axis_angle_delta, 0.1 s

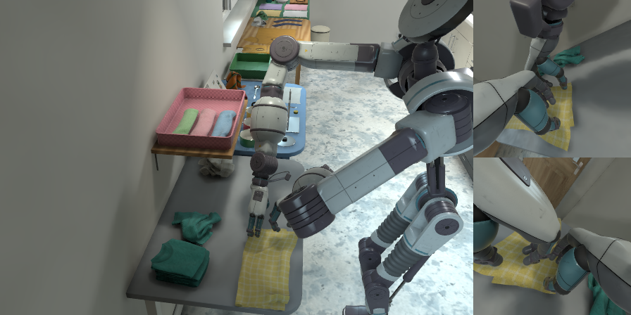R 561 132 791, 4 0 -100, 17 99 0, 45, tips 22 26 153, 30 91 155, 6 91 154. L 465 116 804, 13 5 -99, -89 -44 -14, 34, tips 21 -31 153, 30 -85 154, 6 -85 154. Base. Camera 456 1285 1892, 13 -82 -56, -99 -15 -1

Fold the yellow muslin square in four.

right position: 0.0 0.1 -0.4; gripper: 4.5; thumb: 0.0 0.0 0.0; index: 0.0 -0.1 0.0; middle: 0.0 0.0 0.0
left position: 0.7 -2.0 -1.1; rotation: 0.82 -0.20 -0.53 1.9; thumb: 0.0 0.0 -0.1; index: 0.0 0.0 0.0; middle: 0.0 0.0 0.0
base: 0.0 0.0 0.0
